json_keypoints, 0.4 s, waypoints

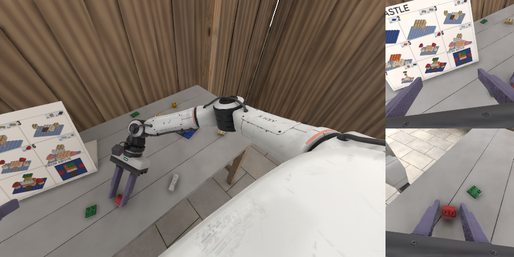R 427 78 32, -35 62 -70, 87 49 0, 46. L 486 324 190, 72 -26 -64, -34 -94 0, 128. Base. Camera 137 -45 561, 58 -39 -72, -55 -83 0
{"right": {"points": [469.1, 3.6, 115.9, 398.5, 62.0, 31.8, 455.7, 94.3, 31.9]}, "left": {"points": [400.0, 355.8, 266.7, 461.0, 254.6, 189.7, 511.9, 393.6, 189.8]}, "base": [0.0, 0.0, 0.000]}

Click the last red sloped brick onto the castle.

{"right": {"points": [468.9, 3.8, 107.3, 416.0, 71.7, 22.8, 438.4, 84.3, 22.8]}, "left": {"points": [399.7, 355.8, 266.9, 460.7, 254.7, 190.0, 511.7, 393.6, 190.1]}}
